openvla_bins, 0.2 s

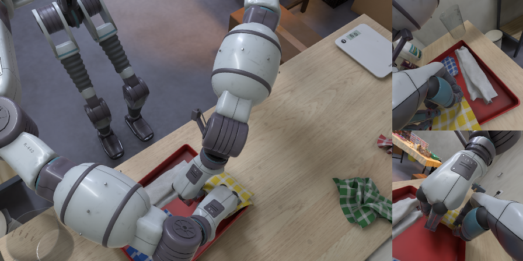R 64 207 896, 16 35 92, 71 -69 14, 0, tips 21 46 154, 29 64 155, 4 65 155. L 2 156 927, 17 36 92, 71 -69 14, 0, tips 20 -53 153, 31 -61 154, 5 -62 154. Base. Camera 1790, 0 -50 -87

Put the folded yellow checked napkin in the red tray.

121 137 129 131 132 126 0 128 128 128 128 128 128 128 128 128 121 136 129 132 131 126 0 128 128 128 128 128 128 128 128 128 128 128 128
